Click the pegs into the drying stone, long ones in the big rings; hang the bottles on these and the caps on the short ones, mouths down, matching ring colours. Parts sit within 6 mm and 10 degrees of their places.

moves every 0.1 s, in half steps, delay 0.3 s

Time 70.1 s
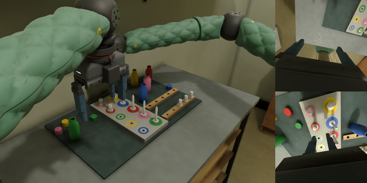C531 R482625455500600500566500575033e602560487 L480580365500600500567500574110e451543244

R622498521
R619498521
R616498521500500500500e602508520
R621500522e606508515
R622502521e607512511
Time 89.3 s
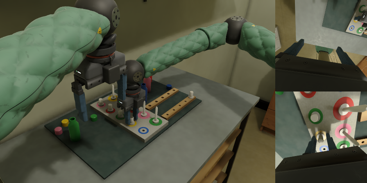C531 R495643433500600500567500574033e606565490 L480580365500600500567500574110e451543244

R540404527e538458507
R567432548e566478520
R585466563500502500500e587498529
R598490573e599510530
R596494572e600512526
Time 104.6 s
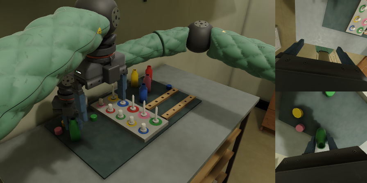C531 R443637414500600500600500504036e561563458 L480580365500600500567500574110e451543244

R529434495484506507500e529490528 L517502524517488470473
R545438498474510513500e553506552 L520502529519488467500
R557450497468512515500e564526564 L520500529519488467500
R560458499465512515500e571538568 L520500529519488467500
R561456495463512517500e576542566 L519500528519488464500
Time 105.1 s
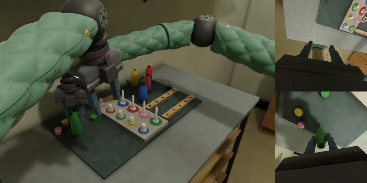C531 R447626413496600493600504501036e565559462 L483581369517598509560482578057e451546243

R559456493462512516500e575546560 L517500527518488465500
R559454493462512516500e576550556 L516498525519488467500
R559454496463512517500e578554553 L516496528519486467500
R561454498463512517500e584552549 L517498527519486467500
R561454498463512517500 L516498528519488467500
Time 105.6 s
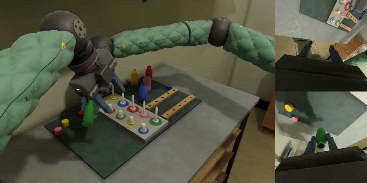C531 R461616412480591465598516487036e587564480 L487581376543586527542454578057e450555238

R559454496462512516500 L516496528519488467500
R558452498462512516500 L514494527519488467500e497538495
R560452499463512517500 L514496527519488464500e497538497
R560452499465512515500 L514494527519488467500
R560452499465512515500 L513496526519488467500
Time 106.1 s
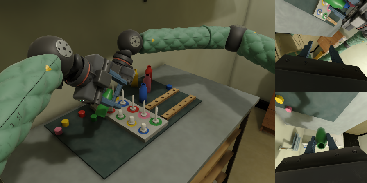C531 R476604411462572442592524470036e610575492 L490581383562564546516433572057e450565234

R558452501463512517500 L513496526519488467500
R558452501463510517500 L511496524519488467500
R558452501463510517500 L510494526519488467500
R558450501465512515500 L510494526518488465500
R560452502465512515500 L510494526518488465500e497554507
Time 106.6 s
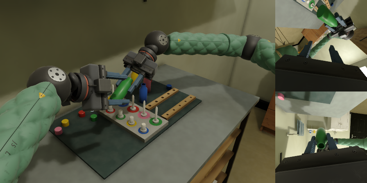C531 R490592411446545428584524452036e632587499 L493581390571534561487421560057e450574231

R557454502466510517500 L510494523519488467500e497556516
R544464502474508513500 L509494520517488473500
R532476502481506508500 L507498516513490477500
R517482501491502505500 L502494510508496486500
R508492499495500503500 L502498504503498493500
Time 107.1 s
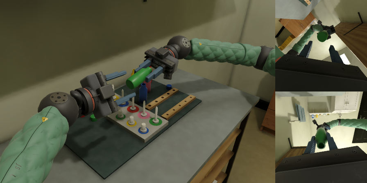C531 R505581411435514425576519438036e652600500 L495580396570503572457421545057e450587231

L503496503
L506496499501500498500
hold
L503498500
hold
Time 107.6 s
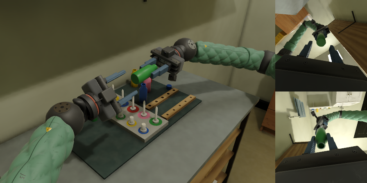C531 R507578412433507426574517435036e657606499 L495580398567493574449424539057e450594232

hold
L506496499
L506494499
hold
R503498500
hold
